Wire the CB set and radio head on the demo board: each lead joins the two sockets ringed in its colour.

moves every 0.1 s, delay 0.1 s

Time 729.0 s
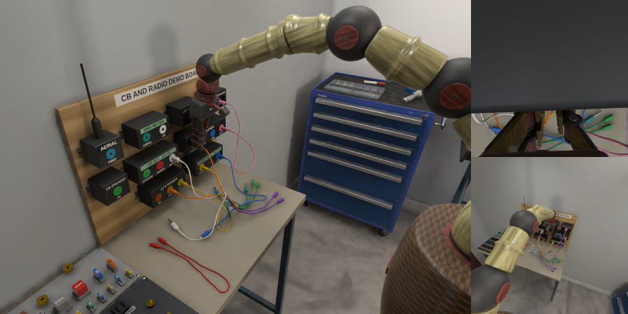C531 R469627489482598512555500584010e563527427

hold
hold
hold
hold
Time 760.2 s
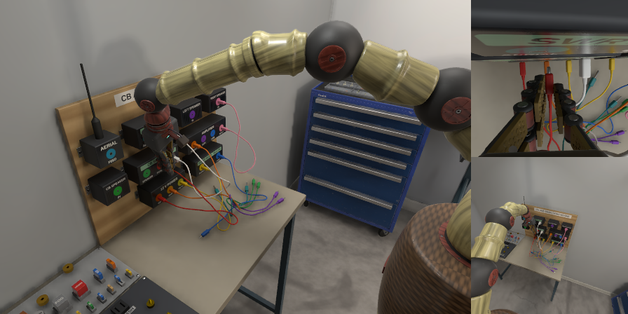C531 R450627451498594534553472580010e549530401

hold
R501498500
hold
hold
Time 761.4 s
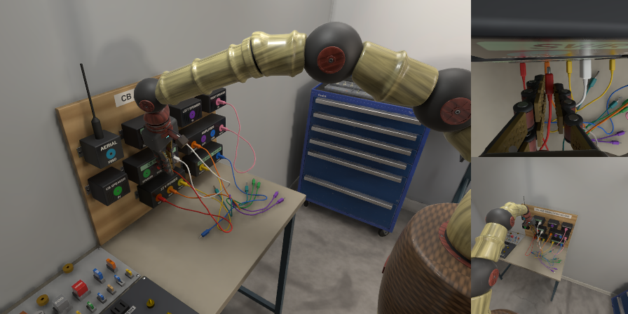C531 R449627451498594534553472580010e549530401

R499498502
R497498503
R496498504
R494498505
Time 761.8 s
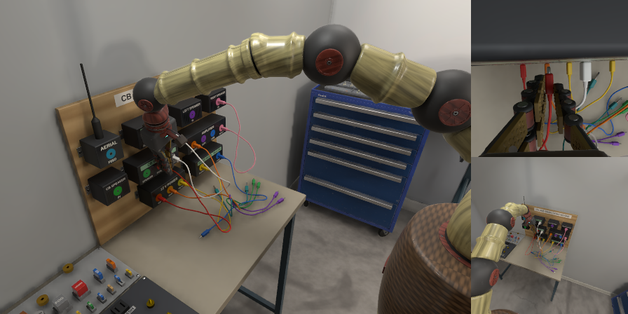C531 R448627452498594534553472580010e547533402

R493497506501499501500
R492497507
R490497509502499503500
R487497510502499504500
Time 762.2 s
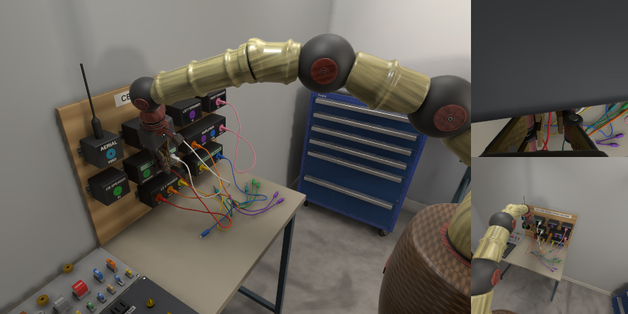C531 R446627453499594534552472580010e545538403

R488497510
R486497511
R485496512503498505500
hold
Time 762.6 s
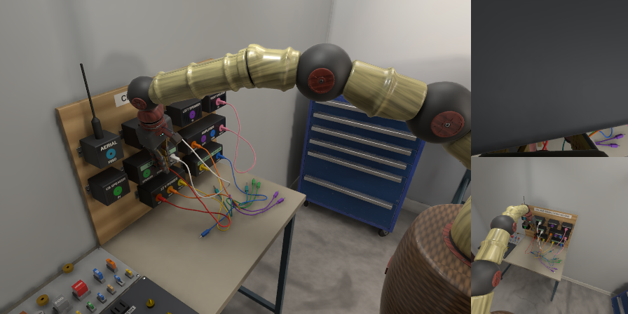C531 R445627454499594534553472580010e543542403

hold
R489497509502499504500
R494497506501499503500
R498498503
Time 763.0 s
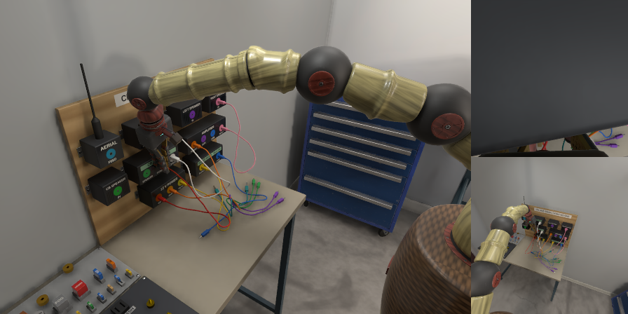C531 R445627454499594534552472580010e544541403

R502498500500500502500
R503498500500500501500
hold
hold
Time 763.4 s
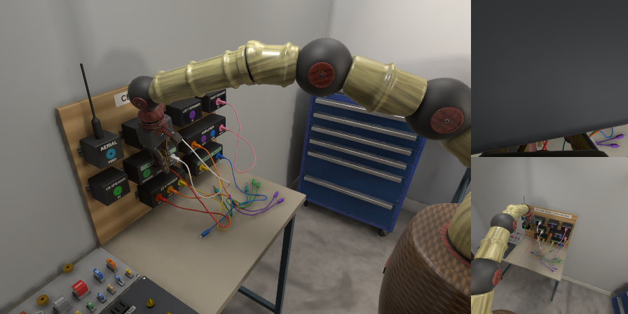C531 R445627454499594533553472580010e545537403

R503499500500500501513
hold
hold
R503498500
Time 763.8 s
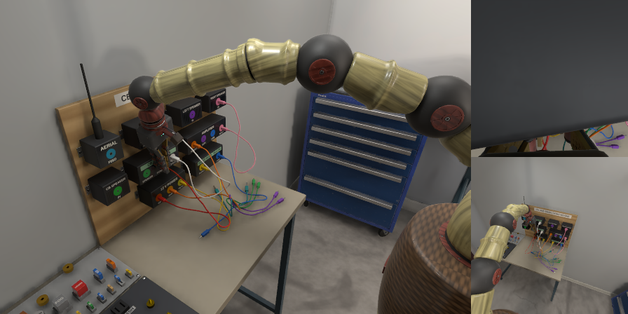C531 R445627454498594533553473581010e546536403

hold
R502497500
hold
hold
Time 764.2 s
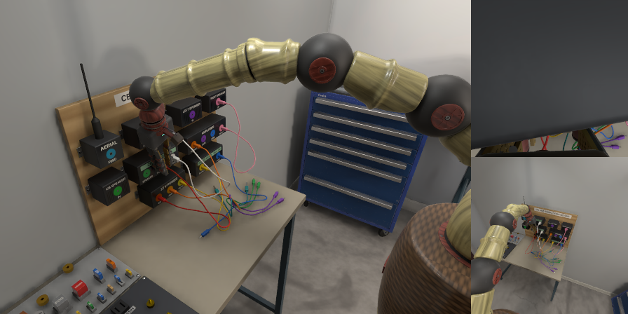C531 R446627454498594533553473580023e546535402

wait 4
R503497499
hold
hold
hold
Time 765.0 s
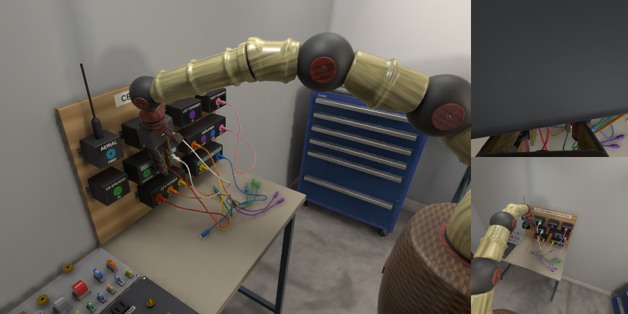C531 R446627453498594533553473580023e546535402

hold
R503490494
R504480487
R504466476
R505459469
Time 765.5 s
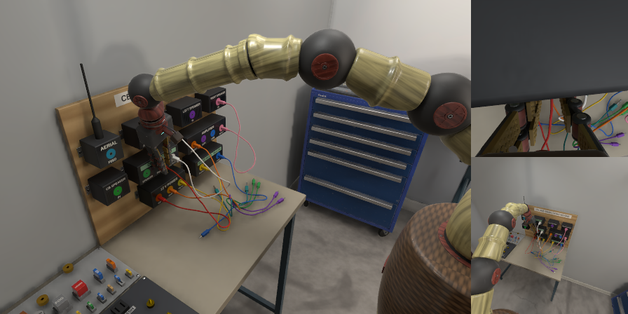C531 R446622450498594533553473581023e548530399

R507452463500502500500
R513450460500504500500
R521449461499508502500
R532452466498513503500
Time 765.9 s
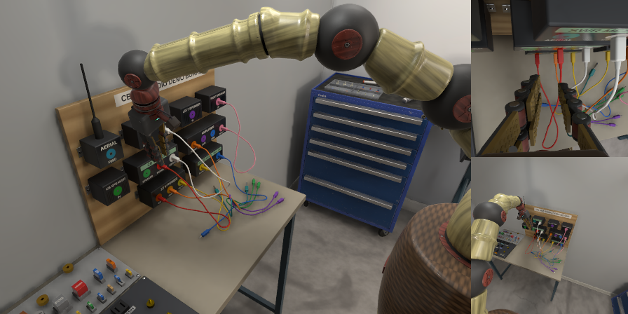C531 R449604434498594534556473579023e555516391

R547463477497517504500
R558478490497520504500
R563497505497522505500
R563511516497523505500
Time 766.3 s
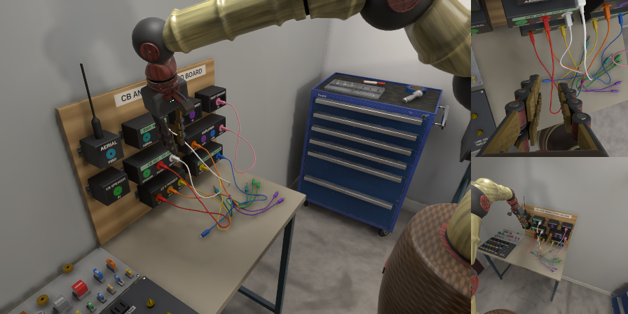C531 R468591426499595531574480564023e572498387

R559524525497523504500
R554529528497522503500
R550534530497522503500
R548536531498522504500
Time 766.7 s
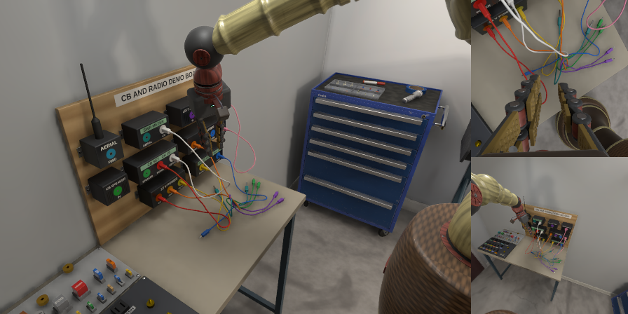C531 R491602436502596527592487538023e583493392

R545538532498522504500
R543539533499522504500
R540541534499522503500
R538543534499522503500
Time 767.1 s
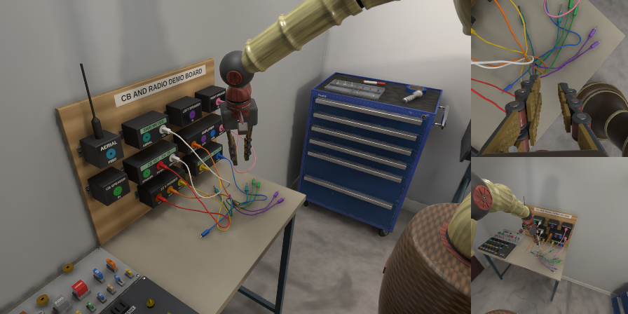C531 R508618450505597523599493508023e587494400

R536544534499522503500
R535546533499522503500
R533547533500521503500
R531548534500520503500
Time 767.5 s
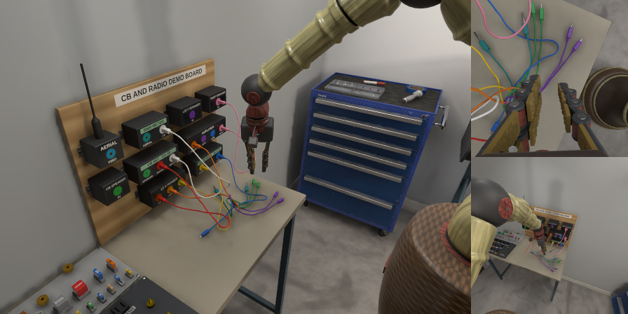C531 R522637464508598519597497476023e585501411

R529549534500516502500
R527550533500512501500
R523547530501507501500
R519543525501504501500
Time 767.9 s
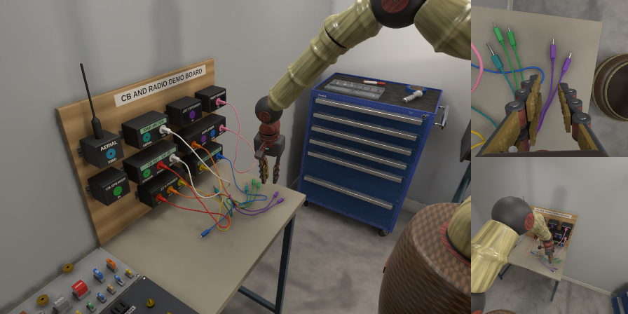C531 R533658478509598516590499456023e582513424

R513534518
R508525512
R504513506
hold
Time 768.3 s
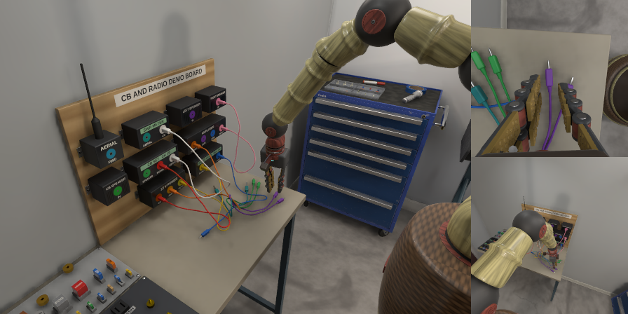C531 R538672485509598517589500454023e580521431

hold
hold
hold
hold
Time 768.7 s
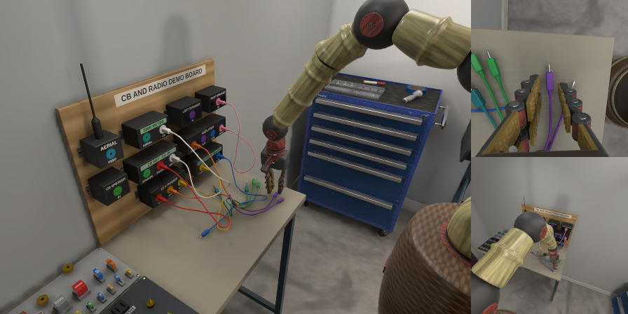C531 R538672485509598517589500454023e580521430

R500499500
hold
R500498500
hold
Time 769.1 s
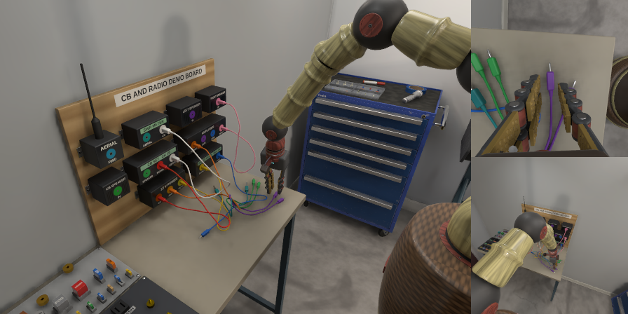C531 R538673485509598517589500454023e580521430

hold
hold
R502501500
R502505499501500501500
R502510499501500502500
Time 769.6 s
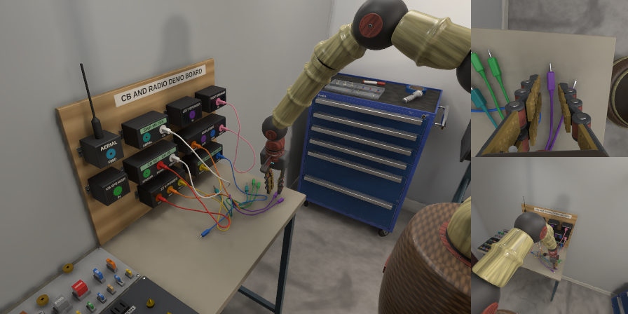C531 R538674485509598517589500454023e580522431

R502511500501500502500
R502510500
R501507500
hold
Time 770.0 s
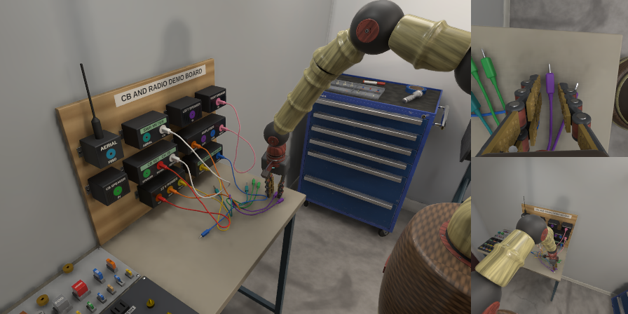C531 R538678485507598518589502454023e579524432

R501500500
hold
hold
R501500500500500500477
hold
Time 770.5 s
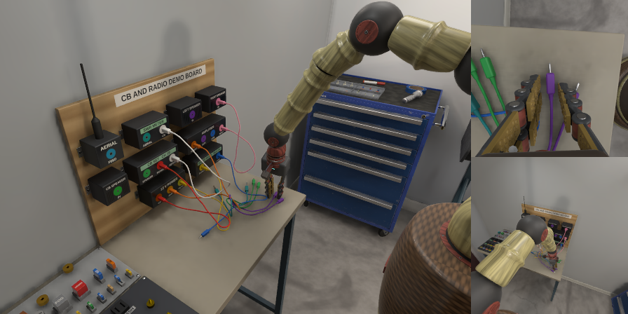C531 R538678485507598518589502454023e579524432

hold
hold
hold
hold
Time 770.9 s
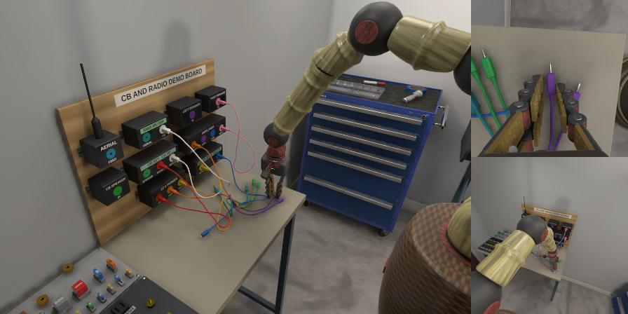C531 R538678485507598518589502454011e579525432

hold
hold
R502499499
hold
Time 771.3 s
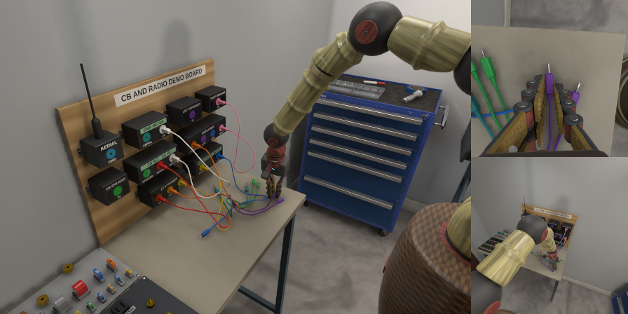C531 R538678485507598518589502454010e579525432

hold
hold
R502490499
R501480498500499500500
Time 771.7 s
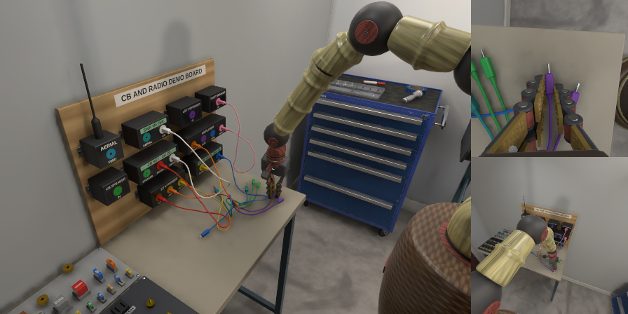C531 R538678485507598518589502454010e579524431

R499465497500493500500
R499457494499485500500
R496452490497472499500
R494452487496462499500
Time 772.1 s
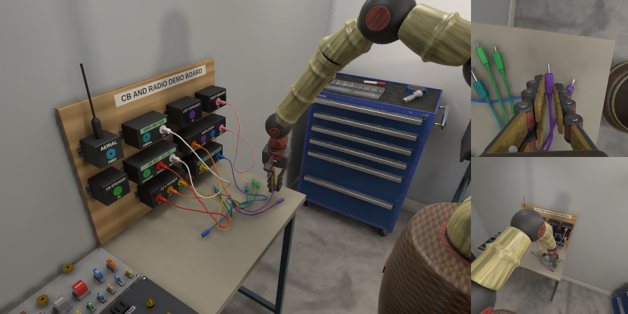C531 R538665483504598519595502467010e585512426

R489453487497456499500
R484455488498454500500
R477458491499454500500
R471461496500454500500
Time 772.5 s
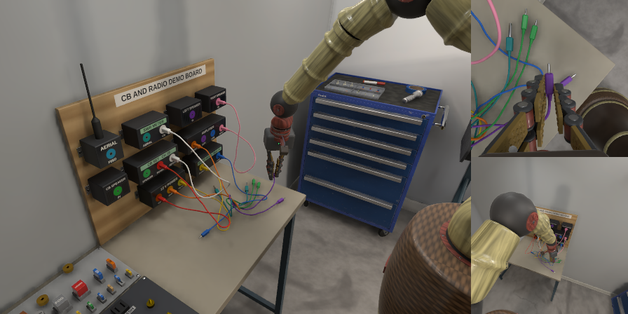C531 R532646478495599515596501528010e592501419

R464466502501454501500
R458471508502457501500
R451476515502470501500
R445478521501483501500
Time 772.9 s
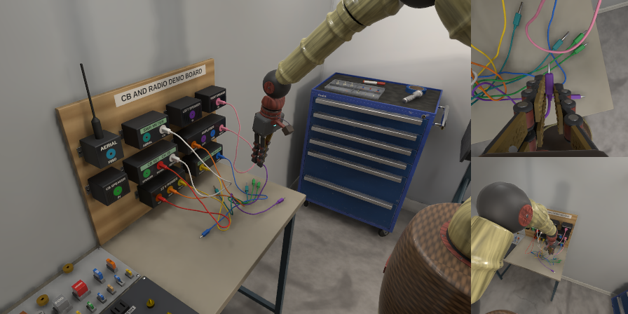C531 R519635478487598512567500574010e591499418

R443484526500493501500
R445488529
R452492528
R459494525
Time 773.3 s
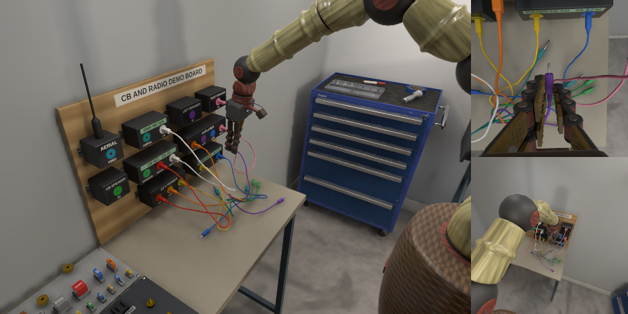C531 R496629488485598510555500584010e579509424

R470496520
R480496514
R491497507
R499497502501500501500
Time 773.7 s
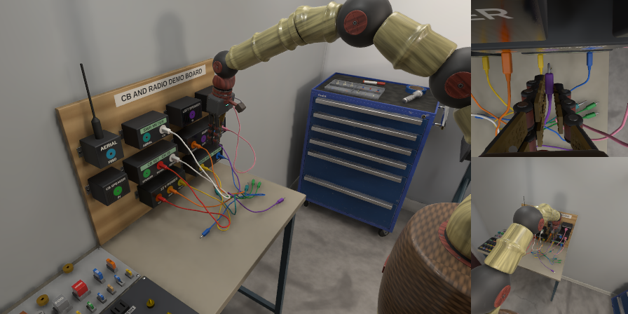C531 R482628497485598510555500584010e571520430

hold
hold
hold
hold
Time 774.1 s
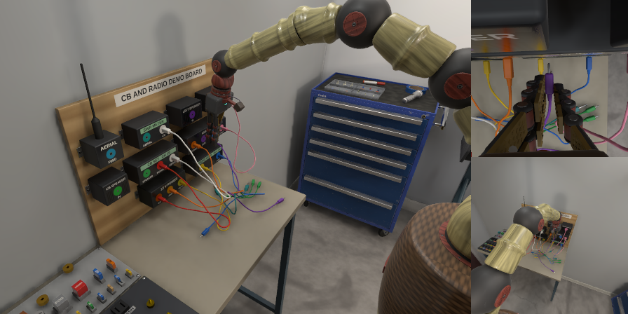C531 R481627497484598511555500584010e571520430

R502499501
R502499501
hold
hold
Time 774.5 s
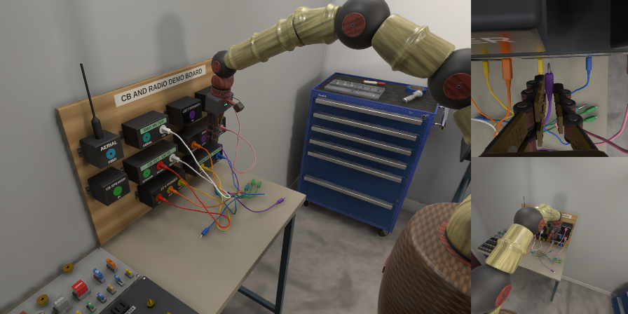C531 R481628497484598511555500584010e571521430

hold
R501497501
R499497502
R496497504500499500500
R494498505
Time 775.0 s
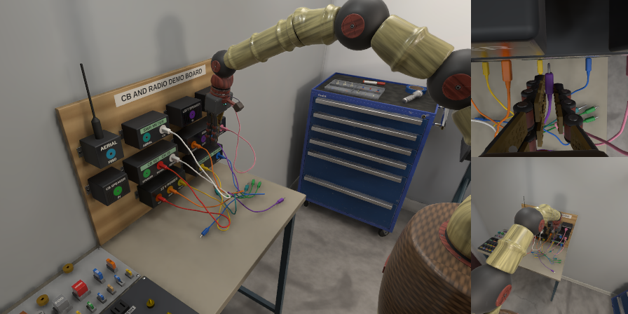C531 R480627498484598511555500584010e571521430

R492497506
R492498506501500502500
R491498507502500503500
R490497508502500503500
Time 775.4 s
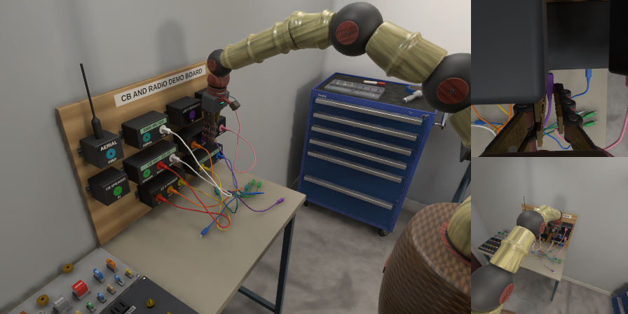C531 R478627500484598511554500584010e568525432

R487496510502500503500
R485496511
R486496511502500504500
R485496512
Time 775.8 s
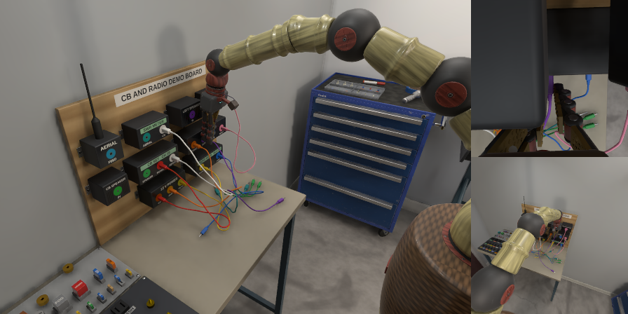C531 R476627500484598510554500584010e567528433

hold
hold
hold
hold
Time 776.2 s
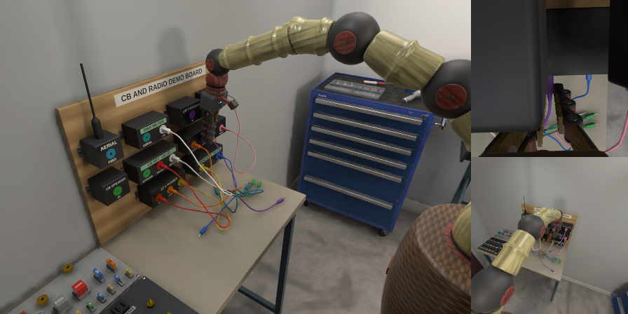C531 R476627501485598510554500584010e566531434

R489496509503500504500
R493497506502500503500
R498498502502500502500
R502498500501500501500
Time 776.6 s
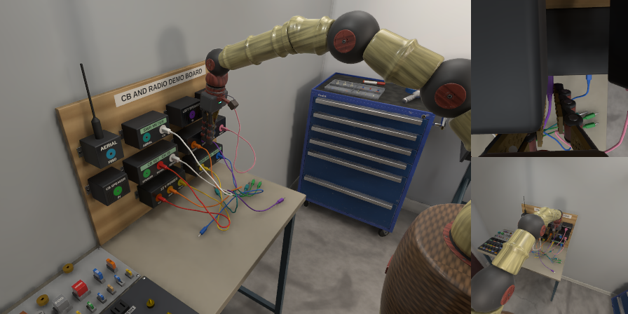C531 R476627501485598510554500584010e566529433

R502498499
hold
hold
R502499500500500500513
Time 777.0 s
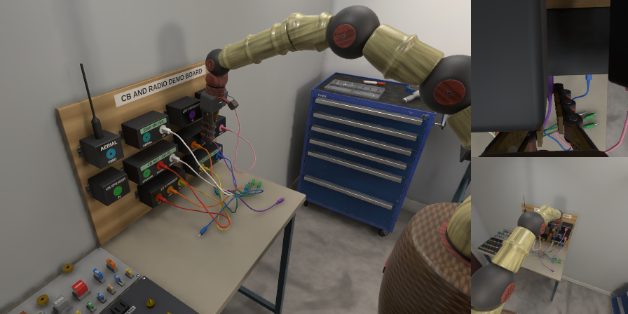C531 R476627501485598510554500584010e567527433

hold
hold
hold
hold
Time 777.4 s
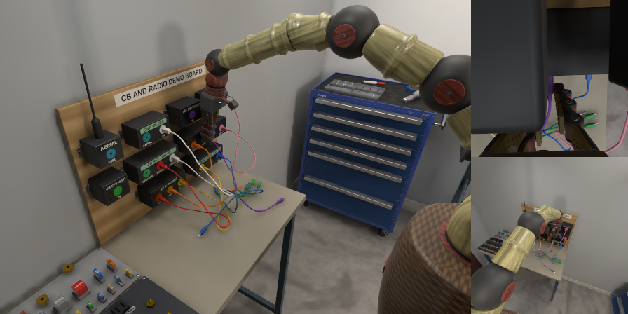C531 R476628501485598510554500584017e568526432

R503497499
hold
hold
hold
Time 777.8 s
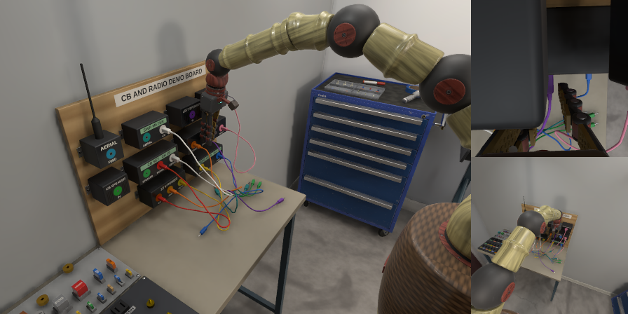C531 R477627500485598510554500584023e568526432

hold
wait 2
R502497500
R502497499
R502497499
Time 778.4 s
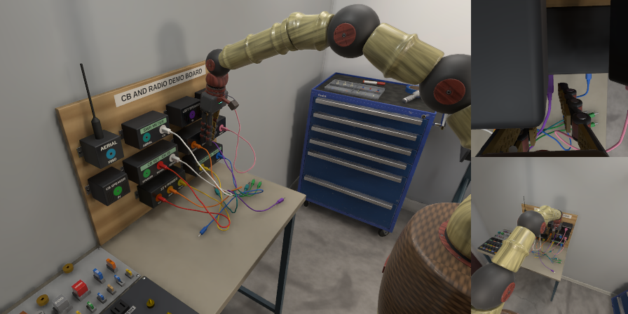C531 R477627500485598510554500584023e568526432

hold
hold
R506491496
R512483492
R523477485500503501500
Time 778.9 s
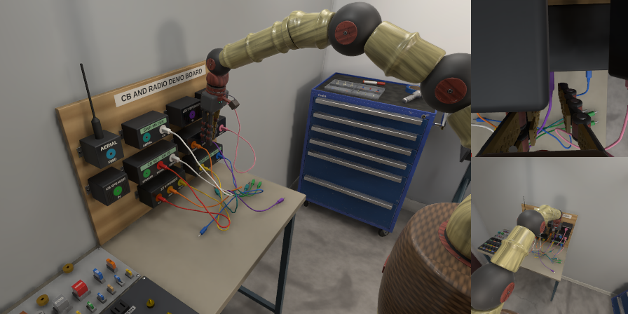C531 R478624499485598510554500584023e570522431

R536479480499508500500
R549486480497517499500
R558494482496526499500
R561504485495532498500
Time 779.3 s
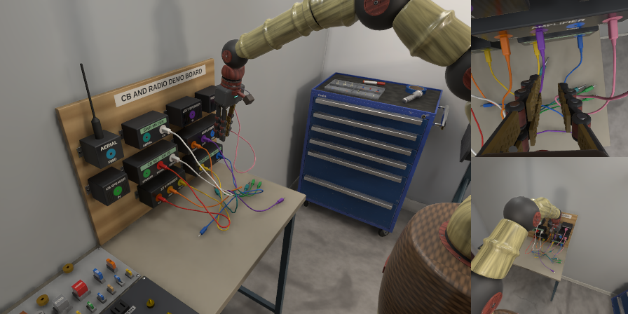C531 R493619492486598511567501574023e578510425

R561508488496535498500
R560513490496537497500
R560516490497537498500
R559520491497537498500
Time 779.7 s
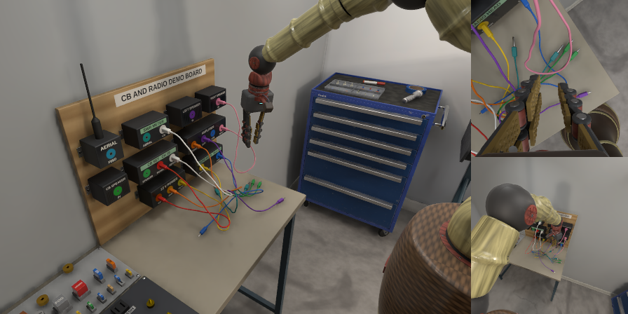C531 R520624486494599511596503527023e592499420

R557523492498537498500
R554529493499537497500
R551534492500536497500
R544541492501536498500
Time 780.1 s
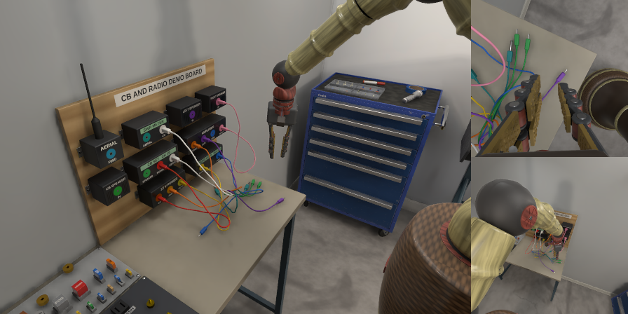C531 R542636483502599510597500475023e597498420

R534546491501536498500
R517553489502534498500
R500556489502529498500
R485551490502520499500
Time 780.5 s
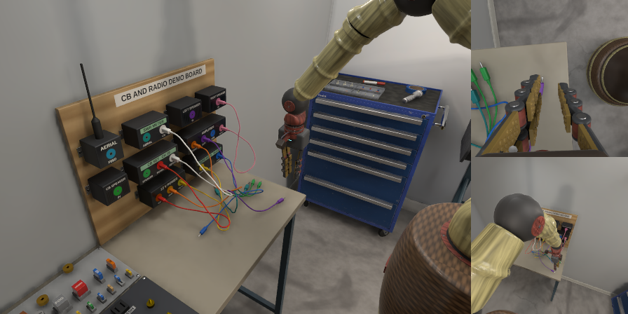C531 R550657479509599509575499434023e591507426

R477541491502511500500
R478529493
R485519495501501500500
R493509498
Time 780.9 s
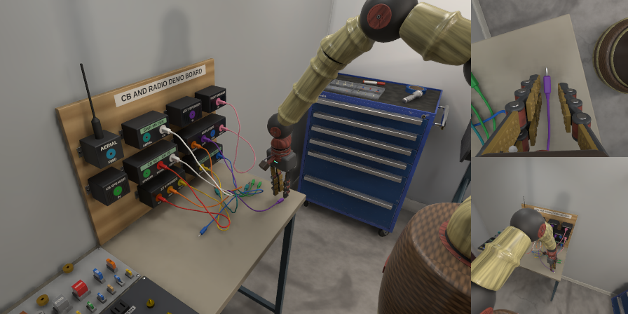C531 R542672477511599510568500427023e582518429

R498502499500500501500
hold
hold
R501501500
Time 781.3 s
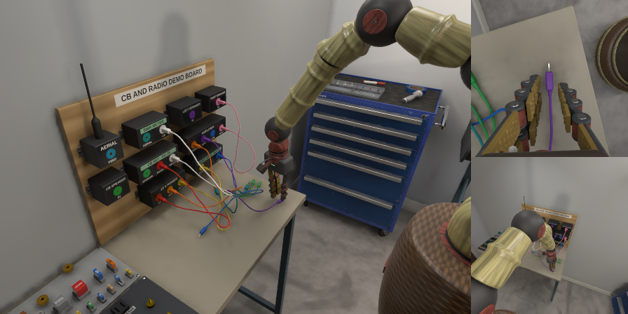C531 R541673476511599510568500426023e581519429

R501504500
R501509500
R501511500
R501511499
